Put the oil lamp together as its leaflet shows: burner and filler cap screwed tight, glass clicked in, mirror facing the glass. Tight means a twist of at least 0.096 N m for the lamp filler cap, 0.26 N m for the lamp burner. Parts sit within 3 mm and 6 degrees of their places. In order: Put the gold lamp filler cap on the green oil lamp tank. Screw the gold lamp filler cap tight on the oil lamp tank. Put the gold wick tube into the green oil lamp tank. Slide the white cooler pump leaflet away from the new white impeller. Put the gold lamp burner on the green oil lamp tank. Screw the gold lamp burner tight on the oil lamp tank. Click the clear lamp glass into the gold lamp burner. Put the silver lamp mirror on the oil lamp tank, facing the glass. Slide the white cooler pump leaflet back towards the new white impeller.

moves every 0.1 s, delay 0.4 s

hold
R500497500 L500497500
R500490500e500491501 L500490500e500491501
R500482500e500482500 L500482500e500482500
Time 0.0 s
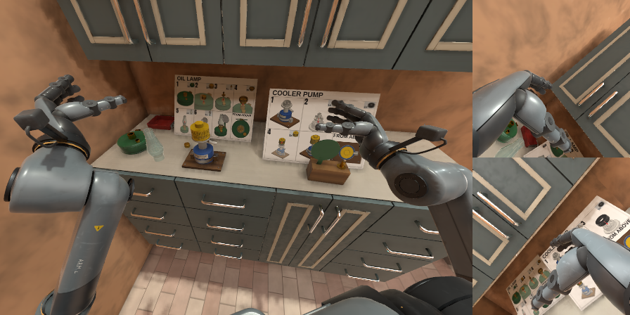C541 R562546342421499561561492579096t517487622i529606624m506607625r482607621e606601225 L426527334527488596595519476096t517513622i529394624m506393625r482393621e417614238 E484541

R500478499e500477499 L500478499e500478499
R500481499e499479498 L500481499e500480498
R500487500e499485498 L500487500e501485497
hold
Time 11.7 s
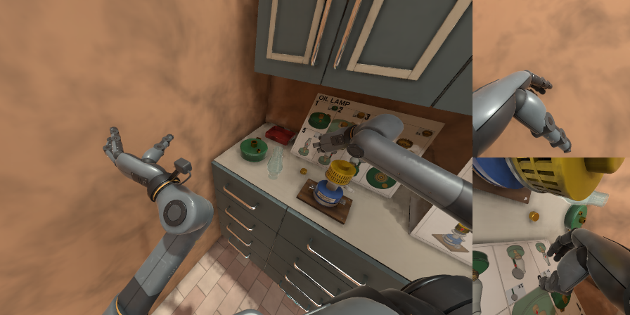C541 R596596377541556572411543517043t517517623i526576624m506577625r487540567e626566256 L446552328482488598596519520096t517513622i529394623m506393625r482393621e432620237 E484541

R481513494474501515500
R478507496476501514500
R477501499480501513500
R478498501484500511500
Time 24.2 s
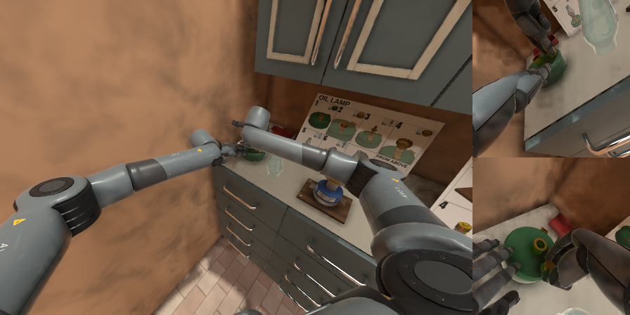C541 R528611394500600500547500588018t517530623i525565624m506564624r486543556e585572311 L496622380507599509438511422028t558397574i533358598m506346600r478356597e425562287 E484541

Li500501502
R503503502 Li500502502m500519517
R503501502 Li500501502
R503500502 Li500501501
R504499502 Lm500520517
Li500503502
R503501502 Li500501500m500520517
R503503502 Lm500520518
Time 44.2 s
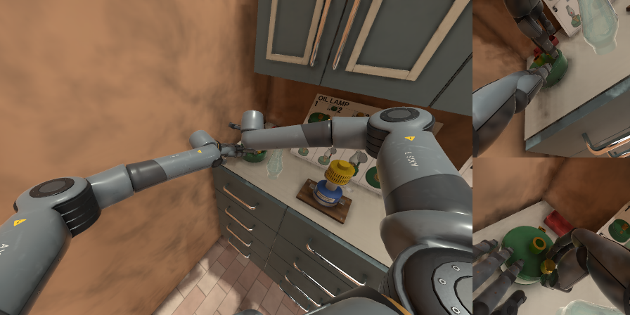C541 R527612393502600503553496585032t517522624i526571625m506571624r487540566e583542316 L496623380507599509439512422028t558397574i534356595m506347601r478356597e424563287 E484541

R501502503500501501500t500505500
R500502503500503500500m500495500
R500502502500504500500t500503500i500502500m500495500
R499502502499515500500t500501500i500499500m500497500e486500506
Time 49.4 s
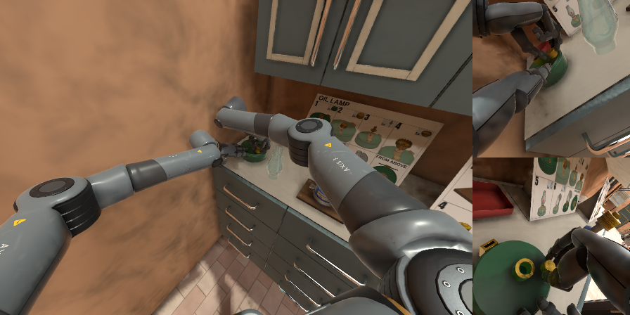C541 R527612393503600499596497472018t516529623i525564625m506563624r487542557e545552323 L496623380507599509438512422029t558397574i534356595m506347601r478356597e424563287 E484541

R500502502500473500500t500499500i500503500m500502500 Lm500521518
R500502501500459500500t500496500i500505500m500505500
R499501501500451500500t501495500m500506500r500499504
R499501500500448500500r500499505e551481490
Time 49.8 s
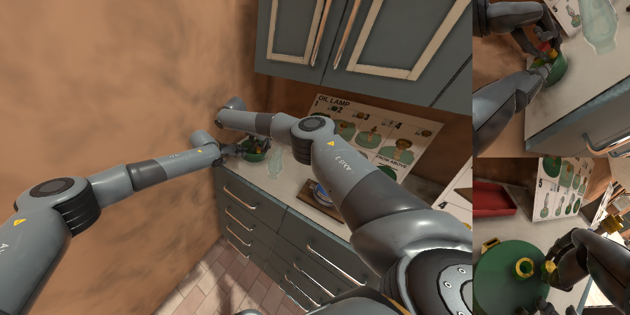C541 R527612394503600499598497480022t516526623i525566625m506564624r487542558e546551323 L496622380507599509438512422028t558397574i534356595m506348601r478356597e424563287 E484541

R499502500499448500500t501499500r500499506
R499502500499449500500r500500505
R499501501500463500500e531491487
R499501502500483500500r500500502
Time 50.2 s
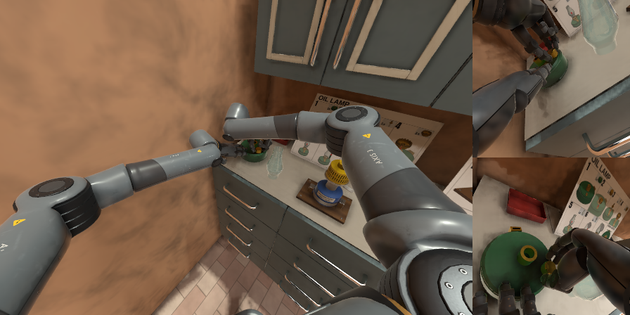C541 R527612394503600502592496539031t516522623i526570625m506570624r487541560e564545322 L496622380507599510438512422028t558397574i534356595m506348602r478356597e424563287 E484541

hold
hold
R500501502500502501500i500499500
R501501502t500506500i500495500m500494500
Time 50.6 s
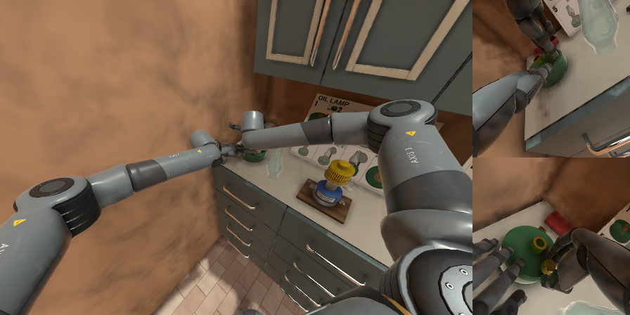C541 R527612393502600503552496585032t517522623i526571625m506571624r487540566e581539317 L496622380507599510439512422028t558397574i534356595m506348602r478356597e424563287 E484541

R501502503500503500500t500510500m500491500 Lm499520518
R500502503500506500500t500506501i500495500m500496501
R499502503500520500500t500503500i500495500m500496500
R499502503500534500500t501506498i500496499m500497499 Lm499520517
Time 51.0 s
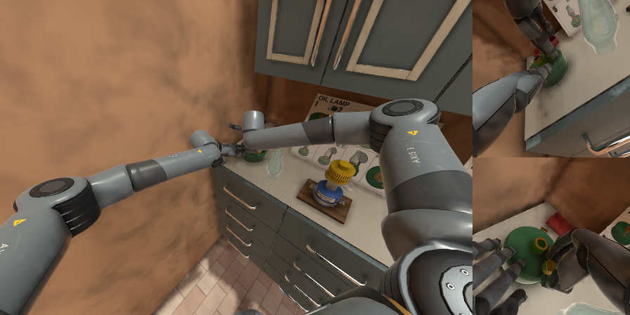C541 R527612393502600503553496585032t517522623i526570625m506571624r487540566e582539316 L496622380507599510438512422028t558397574i534356595m506348602r478356597e424563287 E484541

R500503503499541500500t502521493i499490497m500490496r500500498 Lm499519517
R500503503499543500500t504532486i499485494m500485492r500500497e459510511
R500502503500543500500t504531487m500485493
R501501503500542500500t505531487i499484495m500484493r500500497 Lm499518516
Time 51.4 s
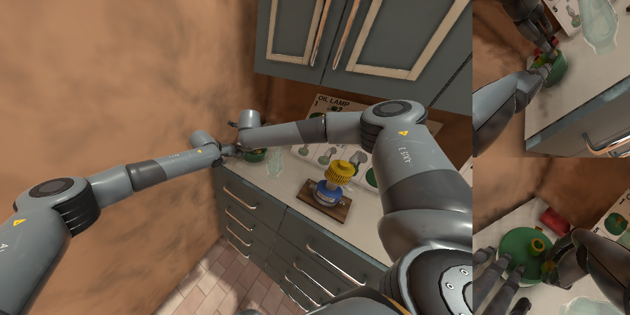C541 R527612394502600503569496572021t516527624i525565625m506565625r487540566e579540318 L496622380507599510439512422028t558397574i534356595m506347602r478356597e424563287 E484541

R501500503500539500500t505531487r500500497
R501500503500537499500t505530488
R501501502500527499500t505528489i499486495m500485494r500500497
R501501501500512500500t504525491i499487496m500486495
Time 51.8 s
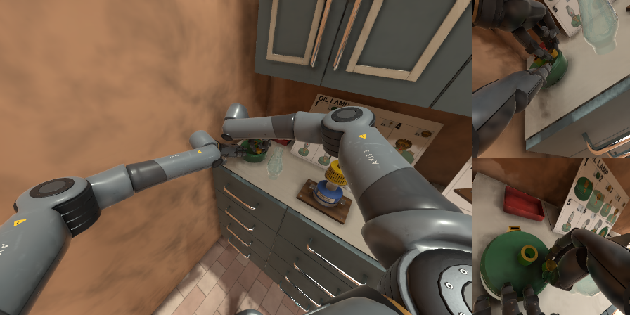C541 R527613394503600501598497518017t516530623i525564624m506564624r487540563e562545322 L496623380507599510438512422029t558397574i534356595m506347602r478356597e424563287 E484541

Rt503520494i499490497m500489496r500501497 Lm499518515
Rt502514496i499493498m500492497 Lm499517515
Rt502514496i500494498m500493497r500501498 Lm499518516
R500501502499499500500t501507498i500497499m500497498r500499500
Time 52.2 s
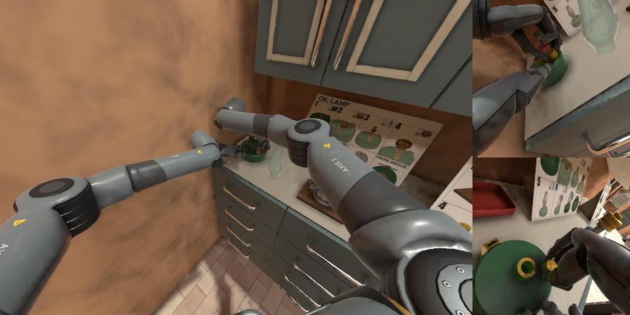C541 R527613394503600500596497472017t516530623i525563625m506564624r487540560e544552322 L496623380507599510438512422029t558397574i534356595m506347602r478356597e424563287 E484541

R500501502499498500500t500501500i500501500m500499500r500499501
R500501502500494500500t500499500m500501500
R500501502500488500500t500499500i500501500m500501500
R500501502500477500500t500499500i500502500m500502500e531485502
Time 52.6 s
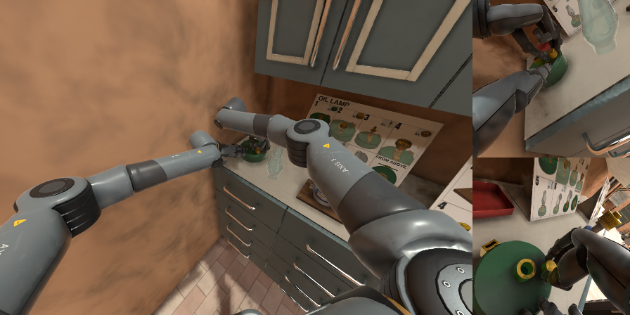C541 R527613394503600500596497472018t517529623i525564624m506564625r487541557e544552322 L496623380507599510438512422029t558397574i534356595m506347601r478356597e424563287 E484541

R500501502500463500500t500498500i500503500m500503500
R500501501500454500500t500494500i501506500m500506500r500500504
R500502500499450500500t500496500i500504500r500500505
R499503500499448500500m500503500r500500506e550484487 Lm499519517
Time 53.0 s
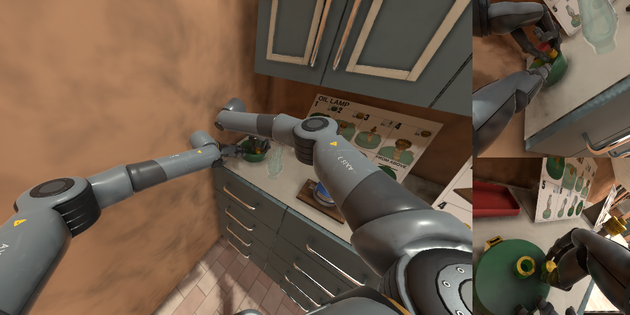C541 R527613394503600500599497486022t517527624i525566625m506566625r487540558e548551323 L496623380507599509438512422029t558397574i534356595m506347601r478356597e424563287 E484541

R499502500500447500500r500500504
R499502500500457500500r500500503
R500501501500478500500r500500502
R500502502
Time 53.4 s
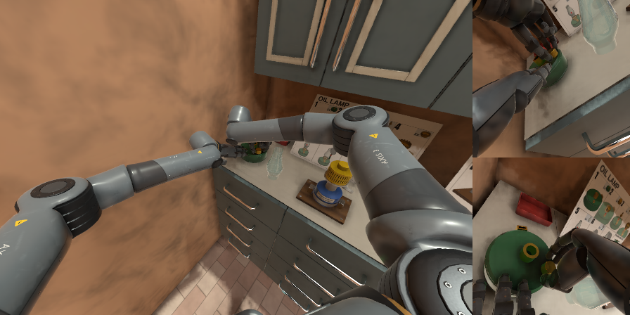C541 R527613394503600502586496551032t517522624i526571625m506572625r487540562e568544322 L496623380507599509438512422029t558397574i534356595m506347601r478356597e424563287 E484541

hold
hold
Rt500505500i500495500m500494500 Lm499520517
R501502502499502500500
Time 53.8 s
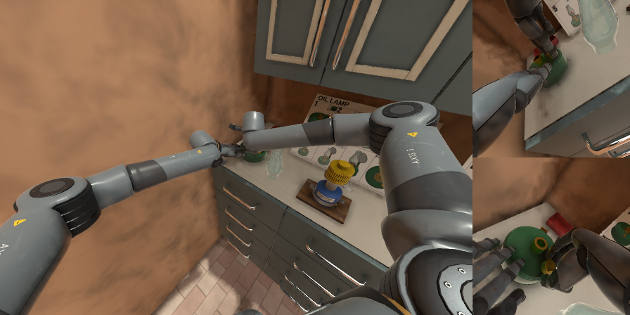C541 R527613393502600504551496586033t517522623i526571625m506572625r487540566e582540316 L496623380507599509439511422029t558397574i534356595m506347601r478356597e424563287 E484541

R500502502499503500500t500505500i500495500m500494500
R499501503500506500500t500504500i499494500m500494500e494497502
R500501503500520500500t500504500i500499500
R500502503500534500500t501506499i500497499m500496499
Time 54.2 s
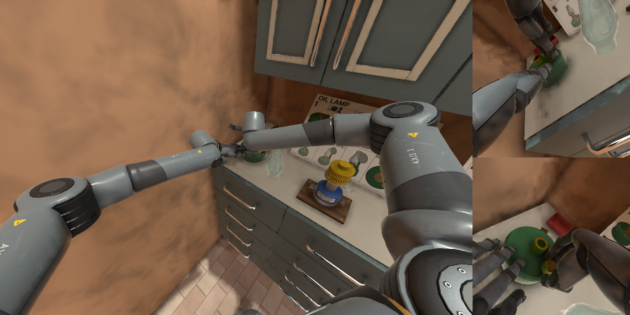C541 R527613393502600503552496585028t517524624i525569625m506569625r487540567e583540316 L496623380507599509438512422029t558397574i534356595m506347601r478356597e424563287 E484541

R500502503500541500500t502521493i499491496m500491495r500500498
R500502503500543500500t504532487i499484494m500486492r500500497e458510512
R500502503500544500500t504529489i499486496m500487494
R501501503500543500500i499486496m500487494r500500497 Lm499519517
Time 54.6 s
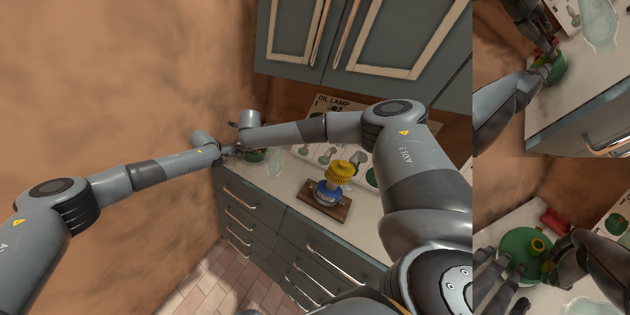C541 R527612393502600503569496573021t516527624i525565625m506564626r487540567e579539318 L496622380507599510439512422028t558397574i534356595m506348602r478356597e424563287 E484541

R501500503499540500500t505528489i499485495m500486494r500500497 Lm499519517
R501500503499538500500t505526491i499486496m500487495 Lm499519517
R501501502500527500500t504524491i499488496m500488495r500500497 Lm499519517
Rt504522493i499489497m500489496 Lm499519517
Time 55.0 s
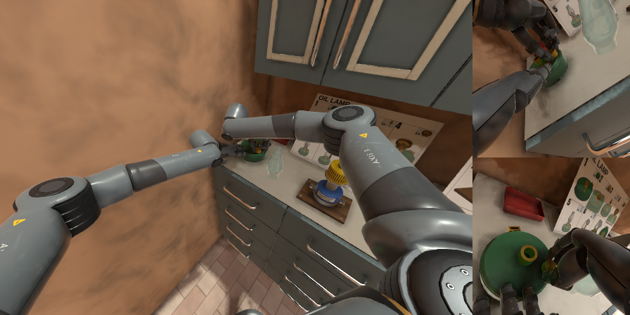C541 R527613394503600501598497518017t516530623i525564624m506563624r487540564e563544322 L496622380507599510438512422028t558397574i534356595m506347601r478356597e424563287 E484541

R501501501t503519494i499489497m500491496r500501497 Lm499519517
Rt503518494i499490497 Lm499519517
Rt502517495i499491497m500492497r500501498 Lm499519517
Rt502515496i499492498m500494498r500501499 Lm499519517
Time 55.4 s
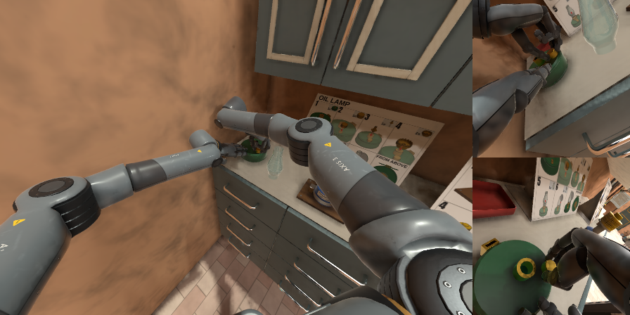C541 R527613394503600499596497472018t516529623i525564625m506563625r487540560e545551322 L496622380507599509438512422029t558397574i534356595m506347601r478356597e424563287 E484541

Rt501507498i500497499m500497499 Lm499519517
R500501502500498500500t500501500i500501500m500500499r500499501
R500501502499493500500t500499500i500501500m500501500r500499501
R500501502499487500500t500499500i500502500m500502500
R500501502500476500500t500498500i500502500m500502500e532485502
R499501502500463500500t500497500i500504500m500504500 Lm499520518
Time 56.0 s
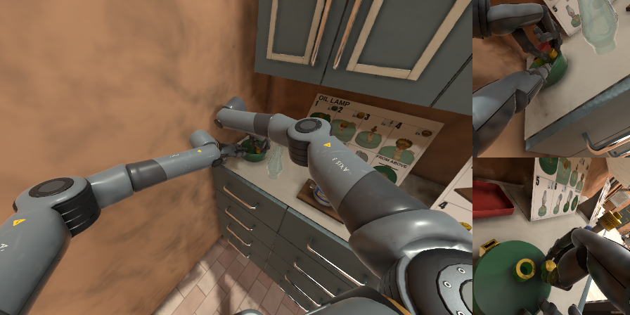C541 R527613394503600499596497473019t517528623i525564625m506563625r487542557e544552322 L496622380507599509438512422029t558397574i534356595m506347601r478356597e424563287 E484541

R499501500500453500500t500495500i500505500m500507500r500500504 Lm499520518
R499502500500449500500t500497500m500505500r500499506e551481491 Lm499520518
R500502500499448500500
R499502500499448500500r500500505 Lm499520517
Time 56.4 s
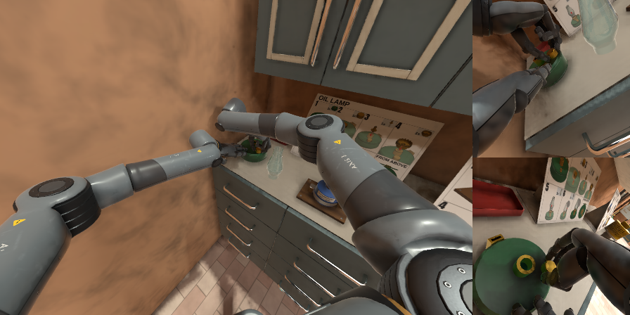C541 R527613394504600500600496493023t517526624i525566625m506566625r487541558e552549323 L496623380507599509438512422029t558397574i534356595m506347601r478356597e424563287 E484541

R500502500500460500500 Lm499520517
R500502501500480500500 Lm499520517
Lm499519517
R499502503 Lm499519516
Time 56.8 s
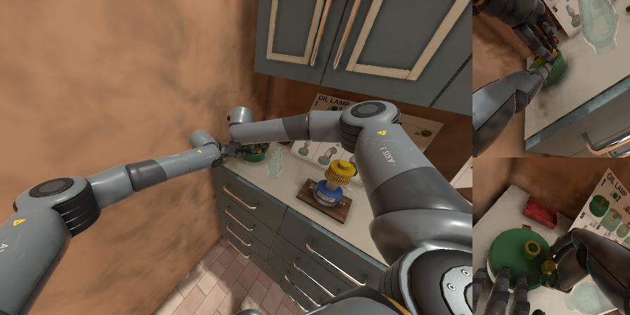C541 R527612393503600502579496561032t517522624i526571625m506571625r487540563e573541320 L496622380507599510438512422029t558397574i534356595m506347601r478356597e424563287 E484541

R500501503500500501500 Lm499519516
Lm499519517
Lm499519517
Rt500506500i500495500m500495500 Lm499519517
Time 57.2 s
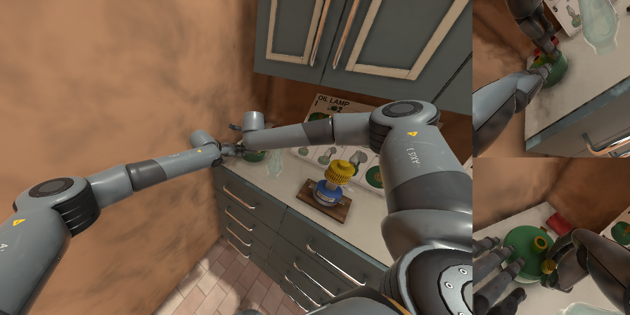C541 R527613393502600503552496585033t517522624i526571625m506571625r487540566e582539316 L496622380507599510439512422028t558397574i534356595m506348602r478356597e424563287 E484541

R500502502500502500500 Lm499519517
R500502503499503500500i499495500m500495500 Lm499519517
R500502503499503500500t500504500m500494500 Lm499519517
R500502502500512500500t500504500i500500499e489500505 Lm499519517
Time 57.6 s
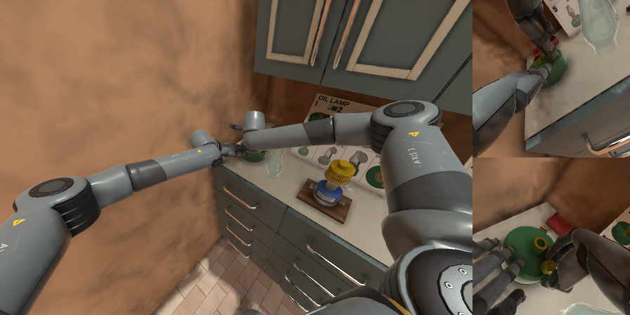C541 R527612393502600503552496585033t517522624i526571625m506571625r487540566e583539316 L496622380507599510439512422029t558397574i534356595m506347602r478356597e424563287 E484541

R500502502500528500500t501507498i500496499m500497498 Lm499519517
R500502503500538500500t502521493i499488497m500492496r500500498 Lm499519517
R500502504500542500500t504532486i499482495m500486493r500500497e459508513 Lm499519517
R500502504500543500500 Lm499519517
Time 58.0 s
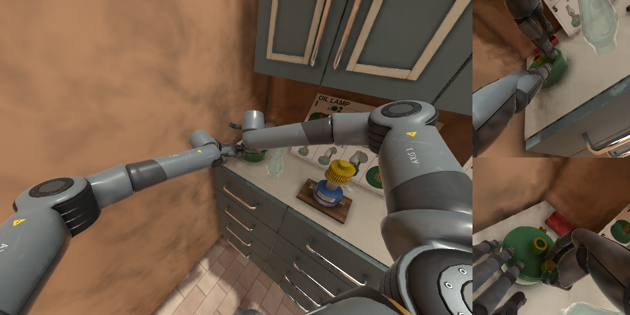C541 R527613393502600503555497584022t517527624i525566625m506566625r487540566e582539316 L496622380507599509438512422029t558397574i534356595m506347601r478356597e424563287 E484541

R501501504499543500500t506531487i499483494m500486494r500500497 Lm499519517
R501501503499542500500t506530488r500500497 Lm499519517
R502501503500540500500t506528489i499484495m500487495
R502501502500533499500t505525491i499486496m500489496r500500497 Lm499520517
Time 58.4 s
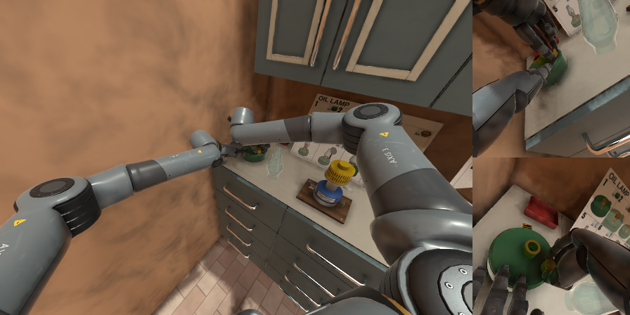C541 R527613393502600502588497548018t515530623i525565624m506563624r487540565e570542321 L496623380507599509438512422029t558397574i534356595m506347601r478356597e424563287 E484541

R501501501500518499500t505523492i499487496m500490496 Lm499520517
R501501502500506500500t505521493i499488497m500492497r500501497 Lm499520517
R502501502t503516495i499490497m500494498 Lm499520517
Rt503514496i499491498m500495498r500501498 Lm499519517
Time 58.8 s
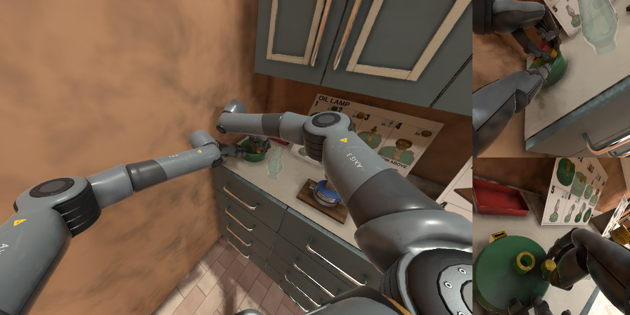C541 R527613394503600500599497488017t515530623i525565624m506563624r487540561e551549323 L496623380507599509438512422029t558397574i534356595m506347601r478356597e424563287 E484541

Rt503516495r500501498 Lm499519517
Rt502511498i500494499m500497499r500501499 Lm499519517
R501501502500498500500t500503500i500499500m500499500r500500501 Lm499520517
R501501502500495500500t500499500i500501500m500501500 Lm499520517
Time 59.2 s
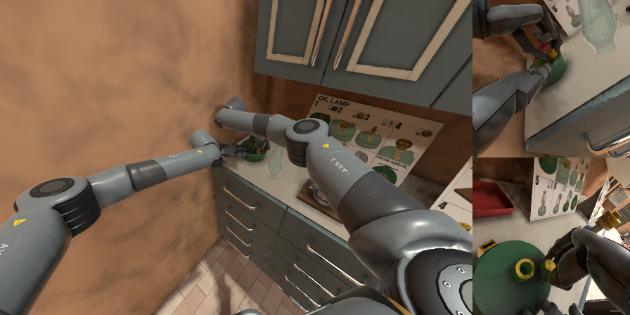C541 R527613394503600499596497472018t517529623i525565625m506563624r487541558e543552322 L496623380507599509438512422029t558397574i534356595m506347601r478356597e424563287 E484541

R500502502500490500500i500502500m500502500r500499501 Lm499520517
R500502502499482500500t500499500i500502500m500502500e523489502 Lm499520517
R500501502499469500500t500498500i500503500m500503500 Lm499519517
R500501501500457500500t500495500i500505500m500506500r500499502 Lm499519517
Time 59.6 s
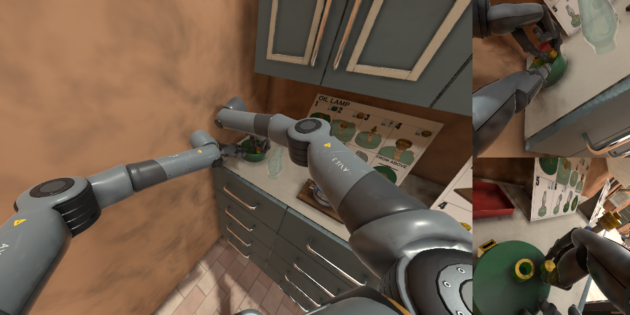C541 R527613394503600500596497474020t517527624i525565625m506563624r487542557e544552322 L496623380507599509438512422029t558397574i534356595m506347601r478356597e424563287 E484541

R499501501500451500500r500499505 Lm499519517
R499501500500448500500t500498499m500504500r500499506e550481489 Lm499520517
R499502500500447500500r500500506 Lm499520517
R499502500500451500500t500501500m500501500r500500504 Lm499520517
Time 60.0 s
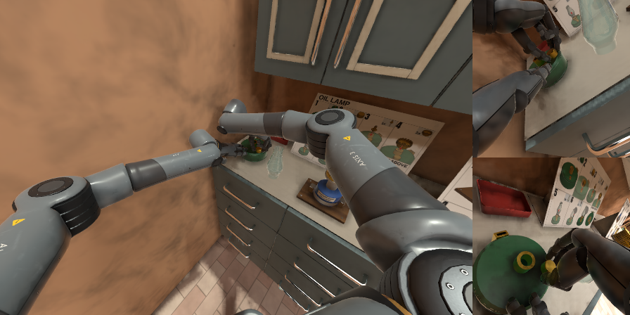C541 R528612394504600500600496509025t517525624i525568625m506566624r487541558e555547323 L496622380507599509438512422029t558397574i534356595m506347601r478356597e424562287 E484541

R500502500499469500500 Lm499519517
R499501502500488501500 Lm499519517
Rr500500501 Lm499519517
Lm499519517
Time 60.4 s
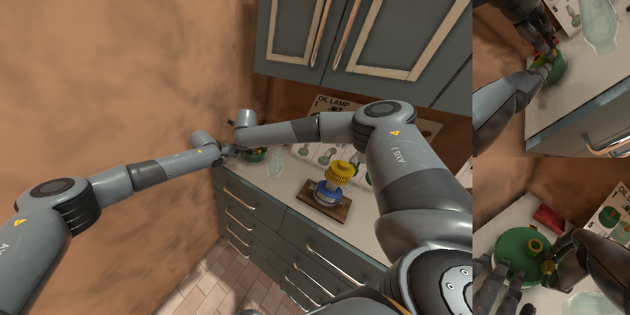C541 R527613393503600503566496575032t517522623i526571625m506571624r487540565e576540319 L496623380507599509438512422028t558397574i534356595m506347601r478356597e424563287 E484541

Rt500503500i500495499m500497500 Lm499519517
R501502502499501500500t500505500i499493499m500495500 Lm499519517
R501502503499502500500t500505500 Lm499520517
R500502504500503500500t500505500i500501500m500495500 Lm499520517
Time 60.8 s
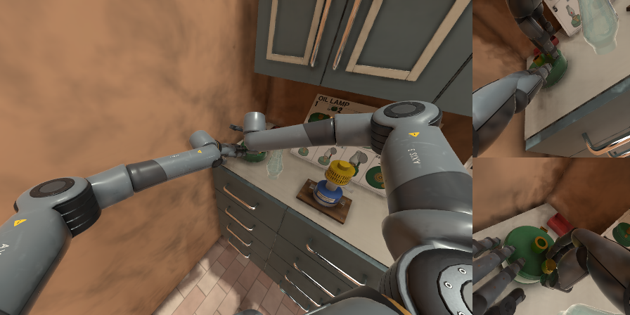C541 R527613393502600504550496586032t517523624i526571625m506571624r487540566e583539316 L496623380507599509438512422029t558397574i534356595m506347601r478356597e424563287 E484541

R499502503500506500500t500504500i500501500m500495500 Lm499520517
R499502503500520500500t501506498i500497499m500498499e481501508 Lm499519517
R500502503500535500500t502518494i499489497m500492496r500500497 Lm499519517
R499502504500542500500t504530488i499484495m500487493 Lm499519517
